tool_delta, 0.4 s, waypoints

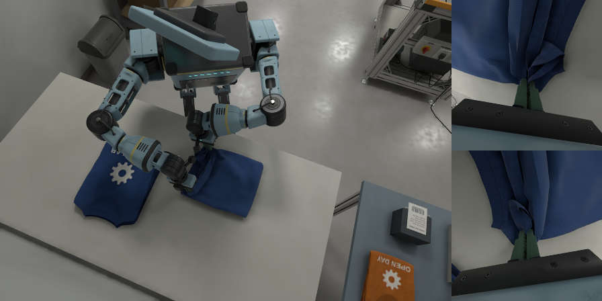R -116 1122 336, 22 97 -12, 91 -25 -34, 4. L -36 1121 538, 24 97 -9, -90 26 36, 3. Base. Camera 1159, 3 91 42, 100 -4 0

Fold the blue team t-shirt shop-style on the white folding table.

R498500477488500500497 L501502477513500500497 B500500500
